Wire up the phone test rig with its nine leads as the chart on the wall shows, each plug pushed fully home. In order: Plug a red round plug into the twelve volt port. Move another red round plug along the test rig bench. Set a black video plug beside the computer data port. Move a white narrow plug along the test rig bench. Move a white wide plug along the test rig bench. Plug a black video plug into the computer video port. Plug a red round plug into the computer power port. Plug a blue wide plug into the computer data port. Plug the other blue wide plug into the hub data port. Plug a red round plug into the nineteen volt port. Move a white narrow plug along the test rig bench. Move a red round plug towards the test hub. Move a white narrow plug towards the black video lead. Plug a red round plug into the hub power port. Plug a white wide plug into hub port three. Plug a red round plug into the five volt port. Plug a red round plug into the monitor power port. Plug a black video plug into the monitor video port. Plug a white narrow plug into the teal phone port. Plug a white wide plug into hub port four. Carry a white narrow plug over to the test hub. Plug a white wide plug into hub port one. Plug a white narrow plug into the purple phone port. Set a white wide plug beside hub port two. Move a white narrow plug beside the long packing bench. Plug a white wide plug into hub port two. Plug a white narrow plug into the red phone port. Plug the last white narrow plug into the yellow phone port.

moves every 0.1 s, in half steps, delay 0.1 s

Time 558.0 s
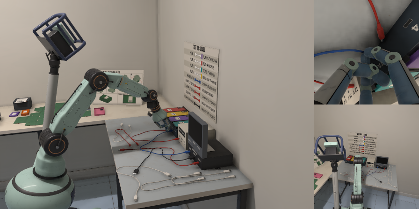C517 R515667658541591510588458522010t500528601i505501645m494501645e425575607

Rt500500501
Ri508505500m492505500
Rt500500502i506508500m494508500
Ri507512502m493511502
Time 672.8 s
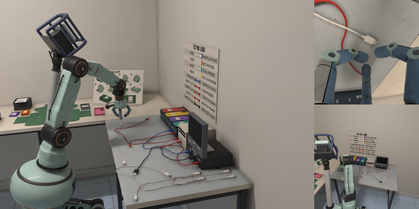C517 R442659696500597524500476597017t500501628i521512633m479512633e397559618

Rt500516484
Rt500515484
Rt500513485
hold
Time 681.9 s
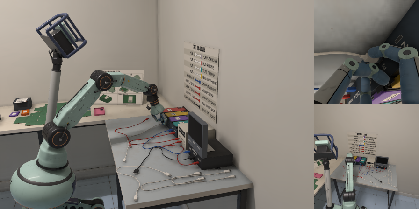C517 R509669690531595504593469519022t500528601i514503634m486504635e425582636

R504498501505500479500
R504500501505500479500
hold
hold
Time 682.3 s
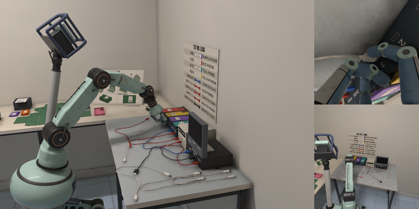C517 R510669690544589508588455517022t500528600i514502634m486503635e422578634

hold
Rt500500502i489501501m510499501
Ri488500499m511499500
Rt500500499
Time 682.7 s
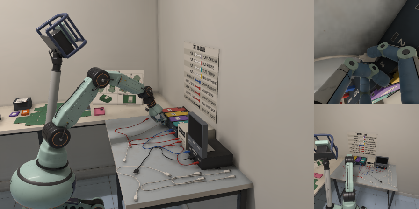C517 R510669690544589508588455517021t500528601i513501636m486503637e422578634

Ri488500495m511500496
hold
hold
Rt500500501
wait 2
R506496502501500496500
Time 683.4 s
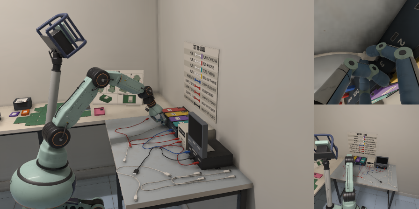C517 R510669690545589508588455517021t500528601i513500637m486502638e422578634

R509494501502500494500
R509494501502500494500
R510498503502500494500
R510500503501500496500
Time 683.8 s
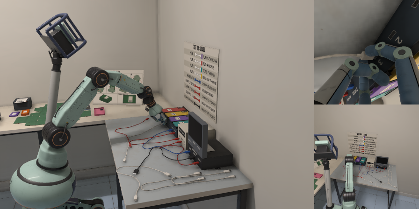C517 R511668690548587509586451516021t500528601i513499637m486501638e421577634

R509502501501500496500
R508502503501500496500
hold
hold
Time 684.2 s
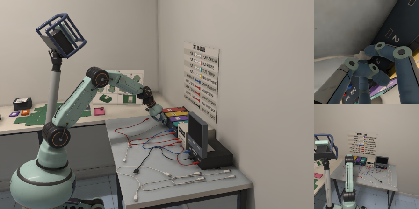C517 R512668690551586509584449516021t500528601i513497636m485500638e421577634

R500502500
R497502498
hold
R500502500
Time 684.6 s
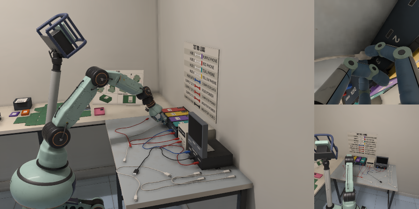C517 R512668690551586510584448516021t500528601i513499637m486501638e420577634

hold
hold
Rt500500499i507505499m493505498
Ri507509501m495508498
Rt500500501i507511502m495509498
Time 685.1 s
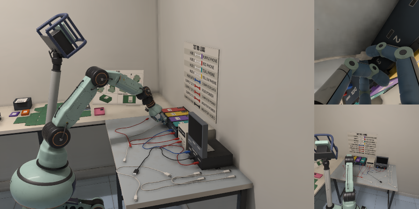C517 R512668690551586509584448516026t500528600i516503636m482505637e420577634

Ri512511506m490510504
Ri504504505m498503505
Rt500500502i499502504m501499504
Rt500500501i495502503m502498503
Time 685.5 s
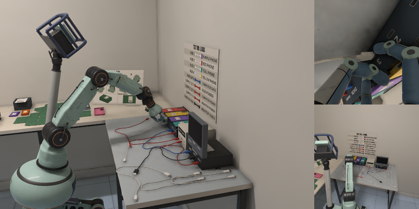C517 R511668690551586510584448516036t500528602i522509642m478512641e420577634

Ri493502503m499500504
Ri495504503
Ri500506504
Ri506508503
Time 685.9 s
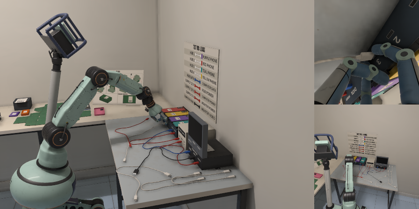C517 R511668690551586510584448516034t500528602i518510646m477512645e420577634

Ri511509502
R501500498i509506499
R496500499500500503500i508505498
R488498496500498507500i507505497
R478498489497494510500i505503497
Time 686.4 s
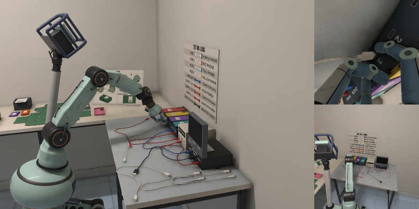C517 R510668690550586510585449517040t500528602i525514644m477512645e420576633

R470496486497492515500i499499500m501500500
R475496490498494513500i495497503m502500501
R484498491i493496502
R492500494499498504500i495498502m501500501
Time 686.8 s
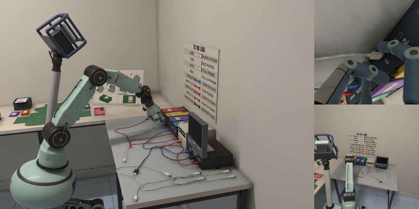C517 R505667688542590511588457522039t500528602i525513645m478512645e418574631

hold
Ri499500502
hold
Ri492496501m509496500
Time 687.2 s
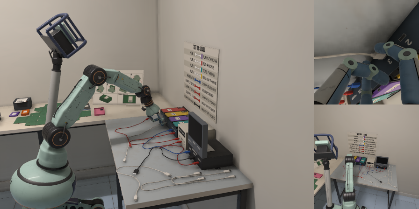C517 R504667687540591511588458522036t500528602i522512646m478512646e418574631

Ri491495500m508496501
Ri490495499m508496500
Ri489494497m510494498
Ri490494497m511494497
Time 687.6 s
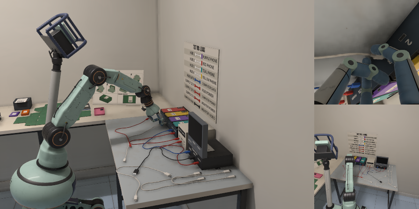C517 R504667687540591511588458522023t500528602i513507647m486508647e418574631

hold
hold
hold
Rt500500498
